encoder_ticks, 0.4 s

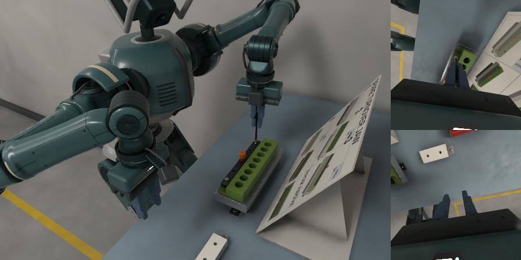R joints 98 87 -76 126 -76 108 -139, 311 -364 154, 0 0 -100, 1 -100 0, 30. L joints 120 19 -103 107 -63 81 2, 369 24 148, -1 2 -100, 98 17 -1, 5. Torso joints 329. Base. Camera 629 -627 586, -49 68 -55, 83 55 -6
3166,3035,1188,3480,1184,3278,466,30,3409,2267,877,3264,1328,2972,2072,5,329,0,0,2048

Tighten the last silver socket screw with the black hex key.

3166,3035,1187,3481,1183,3277,466,30,3483,2246,795,3263,1391,2905,2631,0,330,0,0,2048
